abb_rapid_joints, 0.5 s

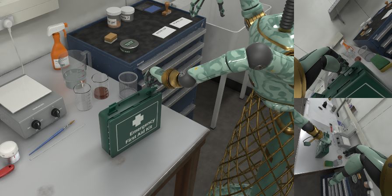R joints 153 15 88 83 -65 -98 69, 328 -22 439, 0 0 -100, 100 0 0, 81, tips 13 -10 103, 18 89 104, 3 90 105. L joints 128 20 24 86 -113 23 59, 521 54 215, 27 -34 -90, -56 71 -44, 0, tips 13 -35 105, 18 -44 106, 4 -44 105. Torso joints 791. Camera 635 979 893, -8 -78 -62, -100 9 2
T_ROB_R: MoveAbsJ [153.2,14.8,88.0,83.0,-65.5,-97.6,69.4], vmax, fine, tool0;
T_ROB_R: g_MoveTo 80.6;
T_ROB_R: Set_thumb [12.6,-10.3,103.3];
T_ROB_R: Set_index [17.8,89.0,104.3];
T_ROB_R: Set_middle [3.4,89.6,105.3];
T_ROB_L: MoveAbsJ [127.7,20.4,24.1,86.1,-113.1,23.2,59.1], vmax, fine, tool0;
T_ROB_L: g_MoveTo 0.0;
T_ROB_L: Set_thumb [13.0,-35.1,104.5];
T_ROB_L: Set_index [17.9,-43.7,106.0];
T_ROB_L: Set_middle [3.7,-43.6,105.3];
Set_torso [790.7];

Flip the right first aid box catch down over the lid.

T_ROB_R: MoveAbsJ [152.8,14.8,87.8,82.6,-65.8,-97.4,68.9], vmax, fine, tool0;
T_ROB_L: MoveAbsJ [125.8,25.6,23.8,90.4,-112.0,22.3,51.9], vmax, fine, tool0;
T_ROB_L: Set_thumb [12.7,-39.6,103.3];
T_ROB_L: Set_index [17.1,-38.5,104.6];
T_ROB_L: Set_middle [3.7,-42.6,105.0];
